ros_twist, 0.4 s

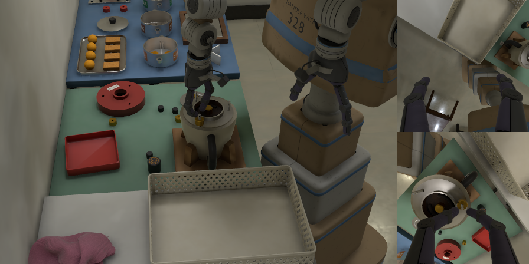R 386 -119 201, 0 0 -100, 97 23 0, 14, tips 0 -16 145, 0 15 145. L 332 223 381, 0 0 -100, 0 -100 0, 126, tips 0 75 146, 0 -74 147. Base. Camera 1102 774 1103, -47 -59 -65, -78 63 0

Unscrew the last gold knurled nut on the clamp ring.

right_twist: {linear: {x: 0.000, y: 0.000, z: -0.019}, angular: {x: 0.00, y: 0.00, z: 0.00}}
right_gripper: {position: 0.006}
right_thumb: {thumb_x: 0.000, thumb_y: 0.009, thumb_z: -0.003}
right_index: {index_x: 0.000, index_y: -0.011, index_z: -0.003}
left_twist: {linear: {x: 0.000, y: 0.000, z: 0.000}, angular: {x: 0.00, y: 0.00, z: 0.00}}
left_gripper: {position: 0.126}
left_thumb: {thumb_x: 0.000, thumb_y: 0.000, thumb_z: 0.000}
left_index: {index_x: 0.000, index_y: 0.000, index_z: 0.000}
cmd_vel: {linear: {x: 0.000, y: 0.000}, angular: {z: 0.000}}
